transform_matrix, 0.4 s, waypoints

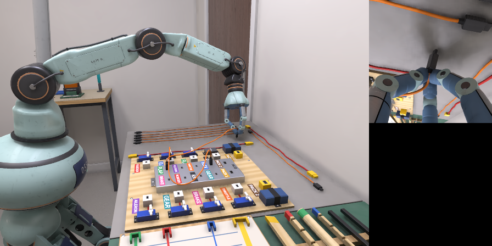R 644 2 40, -5 -43 -90, 94 -33 10, 0, tips 0 -9 147, 3 2 147, -10 5 148. Base. Camera 302 -831 367, 15 94 -31, 98 -17 -4
matrix: 0.337 0.940 -0.054 0.644 0.840 -0.327 -0.434 0.002 -0.425 0.101 -0.899 0.040; gripper: 0.000; thumb: 0.000 -0.009 0.147; index: 0.003 0.002 0.147; middle: -0.010 0.005 0.148
base: 0.000 0.000 0.000

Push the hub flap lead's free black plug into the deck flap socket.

matrix: 0.345 0.938 -0.034 0.644 0.892 -0.339 -0.300 0.002 -0.293 0.073 -0.953 0.039; thumb: 0.000 -0.007 0.146; index: -0.001 -0.001 0.144; middle: -0.006 0.004 0.146
